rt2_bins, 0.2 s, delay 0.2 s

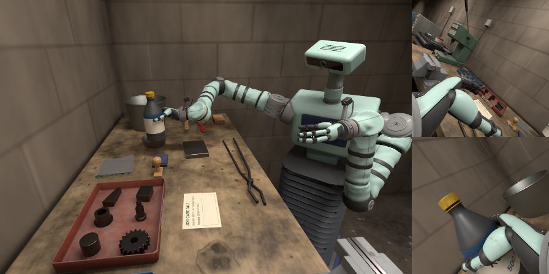R 608 -557 174, 96 -25 -12, -25 -97 0, 71, tips 11 1 105, 17 86 103, 3 83 106. L 489 -3 207, 27 -95 -16, -96 -27 -3, 78, tips 13 6 104, 20 -84 105, 5 -85 105. Camera 1140 152 455, -72 -57 -40, -62 78 -1

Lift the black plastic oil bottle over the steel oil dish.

0 128 166 127 127 126 138 75 128 128 128 128 128 128 128 128 128 142 130 138 153 129 122 10 128 128 128 128 128 128 128 128 128
